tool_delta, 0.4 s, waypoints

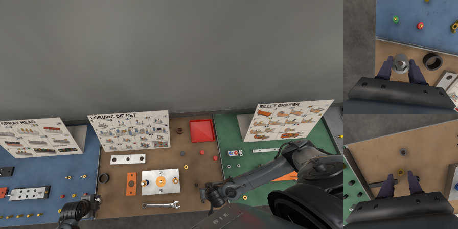R 193 954 -91, 0 100 0, -100 0 -7, 38. L -400 920 -143, 0 100 0, -9 0 100, 44. Base. Head -29 69. Camera 995, 0 93 36, 100 0 0

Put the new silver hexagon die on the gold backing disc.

R500499500 L372465469500500446486 B500500500
